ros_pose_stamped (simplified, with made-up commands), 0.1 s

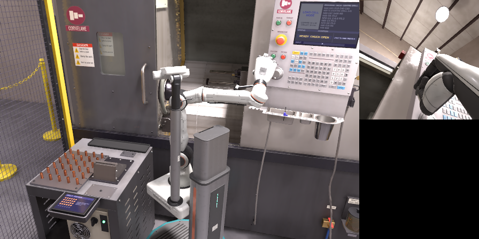R -127 -425 1541, 55 -84 1, -12 -7 99, 0, tips 30 62 114, 25 67 177, 9 62 105, -14 57 94, -32 55 85. Base. Camera -1005 972 1863, 68 -61 -40, -66 -75 1
pose: {position: {x: -0.1268, y: -0.4246, z: 1.5409}, orientation: {x: 0.688, y: 0.153, z: 0.249, w: 0.664}}
gripper: {position: 0.0000}
thumb: {thumb_x: 0.0301, thumb_y: 0.0624, thumb_z: 0.1140}
index: {index_x: 0.0245, index_y: 0.0670, index_z: 0.1765}
middle: {middle_x: 0.0090, middle_y: 0.0619, middle_z: 0.1053}
ring: {ring_x: -0.0143, ring_y: 0.0568, ring_z: 0.0942}
little: {little_x: -0.0316, little_y: 0.0548, little_z: 0.0850}
base: {forward: 0.0000, left: 0.0000, turn_left: 0.000}

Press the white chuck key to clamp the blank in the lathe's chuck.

pose: {position: {x: -0.1812, y: -0.4212, z: 1.5518}, orientation: {x: 0.668, y: 0.118, z: 0.201, w: 0.707}}
thumb: {thumb_x: 0.0302, thumb_y: 0.0624, thumb_z: 0.1141}
index: {index_x: 0.0239, index_y: 0.0681, index_z: 0.1775}
middle: {middle_x: 0.0091, middle_y: 0.0619, middle_z: 0.1052}
ring: {ring_x: -0.0144, ring_y: 0.0570, ring_z: 0.0944}
little: {little_x: -0.0315, little_y: 0.0543, little_z: 0.0856}
base: {forward: -0.0001, left: 0.0000, turn_left: 0.000}
